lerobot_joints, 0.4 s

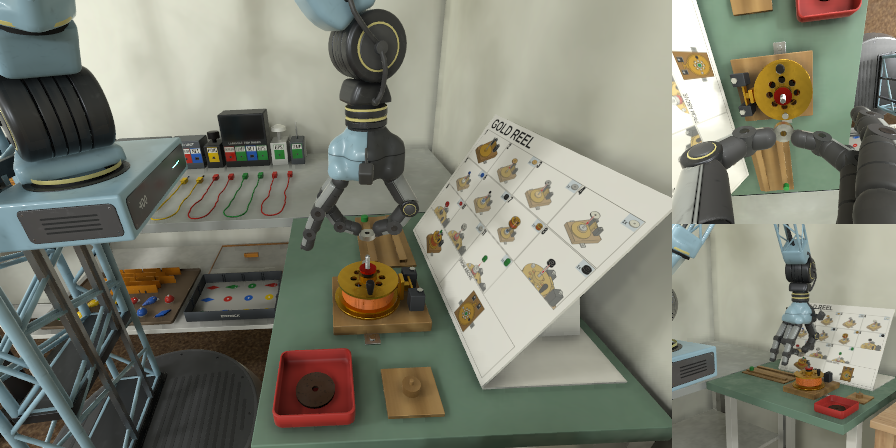R joints 50 27 40 126 -29 35 -154, 547 -141 127, 1 1 -100, -97 26 -1, 17, tips 0 -22 158, 30 96 176, 0 19 160, -30 95 176. Torso joints 485. Camera 444 -643 420, 9 88 -47, 99 -12 -4
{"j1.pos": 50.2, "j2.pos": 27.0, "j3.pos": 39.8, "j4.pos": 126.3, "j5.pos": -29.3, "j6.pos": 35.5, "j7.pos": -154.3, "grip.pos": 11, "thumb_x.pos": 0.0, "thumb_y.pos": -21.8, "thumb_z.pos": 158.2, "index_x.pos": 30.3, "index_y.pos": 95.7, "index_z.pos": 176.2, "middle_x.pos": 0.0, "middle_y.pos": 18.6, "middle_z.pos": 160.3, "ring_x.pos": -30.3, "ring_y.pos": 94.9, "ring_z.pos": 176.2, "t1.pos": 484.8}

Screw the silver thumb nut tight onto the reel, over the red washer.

{"j1.pos": 53.3, "j2.pos": 27.3, "j3.pos": 38.9, "j4.pos": 125.6, "j5.pos": -29.6, "j6.pos": 36.0, "j7.pos": -156.8, "grip.pos": 2, "thumb_x.pos": 0.0, "thumb_y.pos": -16.0, "thumb_z.pos": 155.1, "index_x.pos": 30.3, "index_y.pos": 95.1, "index_z.pos": 176.6, "middle_x.pos": 0.0, "middle_y.pos": 11.1, "middle_z.pos": 156.8, "ring_x.pos": -30.3, "ring_y.pos": 95.5, "ring_z.pos": 175.9, "t1.pos": 484.8}
